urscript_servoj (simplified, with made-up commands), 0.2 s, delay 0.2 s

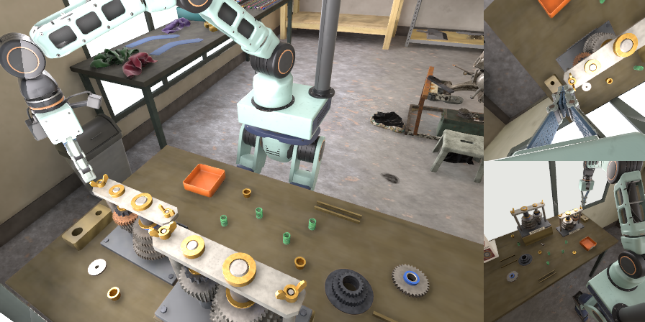R joints 16 43 -8 62 6 76 -4, 609 -209 209, 0 1 -100, 33 95 1, 0. Torso joints 405. Base. Camera 855 392 649, -64 -42 -64, -50 87 -7
servoj([0.2741, 0.7459, -0.1428, 1.0767, 0.1053, 1.3270, -0.0729])
rq_move(255)
set_torso([0.405])
set_base([0.000, 0.000, 0.0000])

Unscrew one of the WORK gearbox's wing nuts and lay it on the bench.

servoj([0.2065, 0.7607, -0.1453, 1.0474, 0.1092, 1.3377, 0.0377])
set_base([0.000, 0.000, -0.0001])
